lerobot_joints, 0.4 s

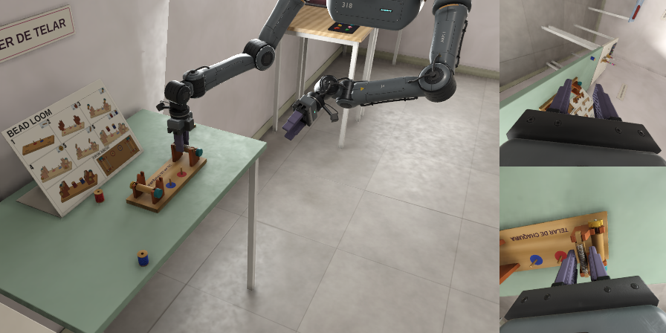R joints 29 14 23 55 -15 -87 -105, 550 -488 89, 0 0 -100, -100 -4 0, 25. L joints 50 11 -108 96 45 -64 -29, 480 -116 210, 83 -30 -47, 49 0 87, 41. Torso joints 702. Base. Camera 1695 310 952, -75 -35 -57, -43 90 1
{"right_j1.pos": 29.1, "right_j2.pos": 14.4, "right_j3.pos": 23.5, "right_j4.pos": 55.4, "right_j5.pos": -14.7, "right_j6.pos": -87.4, "right_j7.pos": -104.7, "right_grip.pos": 27, "left_j1.pos": 49.8, "left_j2.pos": 11.1, "left_j3.pos": -107.7, "left_j4.pos": 95.6, "left_j5.pos": 44.8, "left_j6.pos": -63.6, "left_j7.pos": -28.7, "left_grip.pos": 44, "t1.pos": 701.6, "forward.pos": 0.0, "left.pos": 0.0, "turn_left.pos": 0.0}

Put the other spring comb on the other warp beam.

{"right_j1.pos": 27.7, "right_j2.pos": 13.0, "right_j3.pos": 27.2, "right_j4.pos": 65.0, "right_j5.pos": -15.0, "right_j6.pos": -95.9, "right_j7.pos": -102.6, "right_grip.pos": 36, "left_j1.pos": 49.7, "left_j2.pos": 11.0, "left_j3.pos": -107.7, "left_j4.pos": 95.6, "left_j5.pos": 44.8, "left_j6.pos": -63.6, "left_j7.pos": -28.7, "left_grip.pos": 44, "t1.pos": 701.6, "forward.pos": 0.0, "left.pos": 0.0, "turn_left.pos": 0.0}
